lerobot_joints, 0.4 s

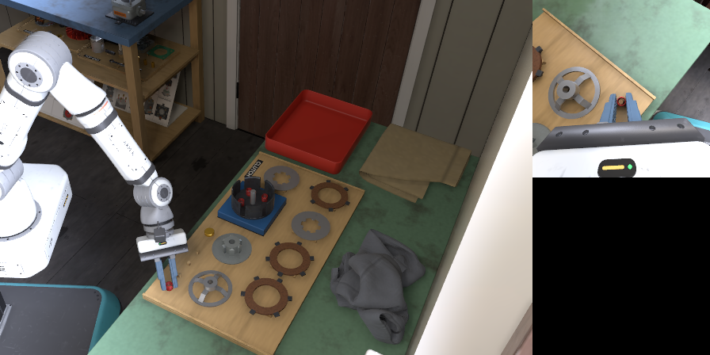R joints 12 25 127 -72 30 -55, 502 -198 33, 17 -52 -84, -95 -32 0, 16. Torso joints 392. Base. Camera 683 -1056 1188, 3 73 -68, 100 1 5
{"j1.pos": 11.6, "j2.pos": 25.1, "j3.pos": 126.8, "j4.pos": -71.9, "j5.pos": 29.6, "j6.pos": -55.3, "grip.pos": 15, "t1.pos": 392.0, "forward.pos": 0.0, "left.pos": 0.0, "turn_left.pos": 0.0}

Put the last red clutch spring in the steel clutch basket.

{"j1.pos": 11.5, "j2.pos": 23.3, "j3.pos": 126.6, "j4.pos": -68.8, "j5.pos": 30.3, "j6.pos": -58.7, "grip.pos": 10, "t1.pos": 392.0, "forward.pos": 0.0, "left.pos": 0.0, "turn_left.pos": 0.0}
